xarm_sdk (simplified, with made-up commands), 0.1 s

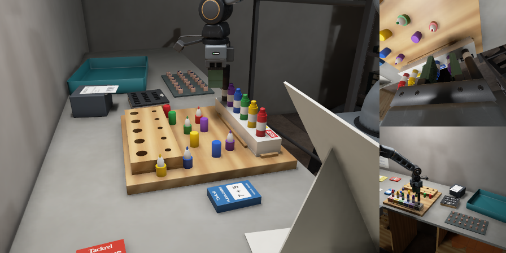R 411 -255 142, 0 0 -100, -22 -98 0, 30. Base. Camera 610 550 386, -14 -90 -42, -99 16 -2
arm.set_servo_cartesian([411.3, -254.7, 142.3, 179.8, 0.2, -12.5])
arm.set_gripper_position(267)
base.move(0.0, 0.0, 0.0)

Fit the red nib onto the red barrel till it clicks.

arm.set_servo_cartesian([440.4, -251.0, 123.3, 180.3, 0.1, -22.0])
